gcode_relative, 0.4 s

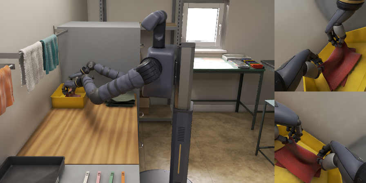R 728 -235 85, 21 15 -97, 93 27 25, 4, tips 16 42 122, 21 60 125, 4 62 126, -12 56 122, -27 57 110. L 698 -115 84, 41 -11 -90, -87 23 -43, 3, tips 19 -43 122, 22 -61 126, 3 -60 126, -13 -54 122, -27 -55 109. Base. Camera -159 1534 731, 20 -92 -33, -98 -22 1

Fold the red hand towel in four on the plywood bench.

T1 G91 G1 X26.0 Y5.8 Z-33.2 A0.1 B0.2 C0.1 S0.0
T2 G91 G1 X26.0 Y6.3 Z-32.4 A0.4 B0.5 C0.0 S0.0
